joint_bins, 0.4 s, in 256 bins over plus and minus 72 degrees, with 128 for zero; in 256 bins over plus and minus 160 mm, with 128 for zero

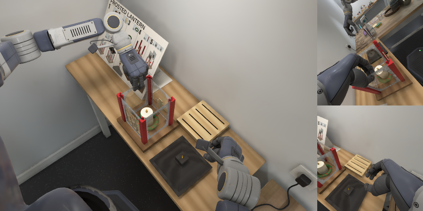R joints 88 60 -92 112 68 -56 27, 450 -242 233, -1 42 -91, 100 2 0, 16, tips 15 31 125, 24 62 125, 7 63 126, -10 41 66, -22 40 59. L joints 41 64 -78 70 104 -82 -76, 491 124 202, -5 -11 -99, 17 98 -11, 0, tips 14 -41 124, 23 -53 124, 6 -53 125, -10 -43 56, -22 -42 51. Torso joints 690. Base. Camera 138 -306 900, 42 36 -83, 67 -74 1

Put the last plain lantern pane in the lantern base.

128 128 128 128 128 128 128 44 128 128 128 128 128 128 128 128 128 128 128 128 128 128 128 128 127 128 127 128 128 127 0 128 128 128 128 128 128 128 128 128 128 128 128 128 128 128 128 128 128 128
